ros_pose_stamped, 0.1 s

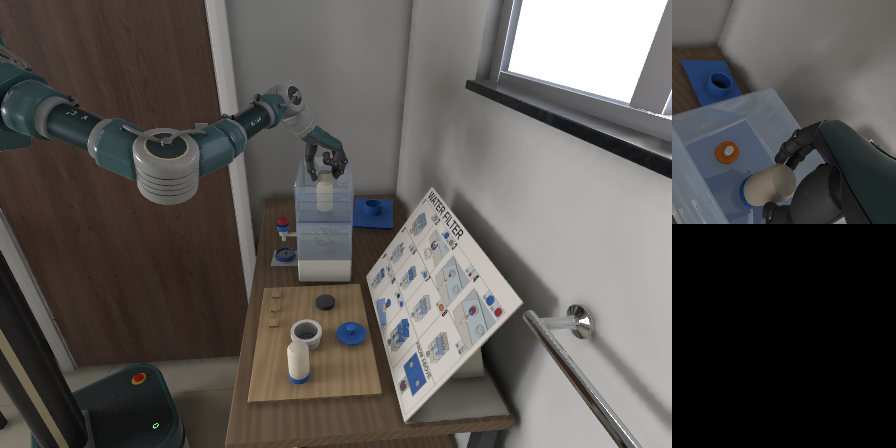R 668 -294 266, -1 -1 -100, 98 -20 -1, 41, tips 14 18 125, 24 74 125, 6 75 125, -10 40 58, -22 39 53. Base. Camera 138 -1043 628, 53 70 -49, 80 -60 0
pose: {position: {x: 0.6677, y: -0.2945, z: 0.2657}, orientation: {x: 0.774, y: 0.633, z: -0.006, w: 0.002}}
gripper: {position: 0.0412}
thumb: {thumb_x: 0.0145, thumb_y: 0.0184, thumb_z: 0.1245}
index: {index_x: 0.0237, index_y: 0.0739, index_z: 0.1252}
middle: {middle_x: 0.0064, middle_y: 0.0754, middle_z: 0.1255}
ring: {ring_x: -0.0096, ring_y: 0.0400, ring_z: 0.0584}
little: {little_x: -0.0217, little_y: 0.0394, little_z: 0.0529}
base: {forward: 0.0000, left: 0.0000, turn_left: 0.000}

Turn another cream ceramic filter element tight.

pose: {position: {x: 0.6686, y: -0.2944, z: 0.2659}, orientation: {x: 0.622, y: 0.783, z: -0.002, w: 0.000}}
gripper: {position: 0.0429}
thumb: {thumb_x: 0.0145, thumb_y: 0.0175, thumb_z: 0.1245}
index: {index_x: 0.0236, index_y: 0.0744, index_z: 0.1251}
middle: {middle_x: 0.0064, middle_y: 0.0749, middle_z: 0.1255}
ring: {ring_x: -0.0096, ring_y: 0.0400, ring_z: 0.0599}
little: {little_x: -0.0207, little_y: 0.0394, little_z: 0.0544}
base: {forward: 0.0000, left: 0.0001, turn_left: 0.000}
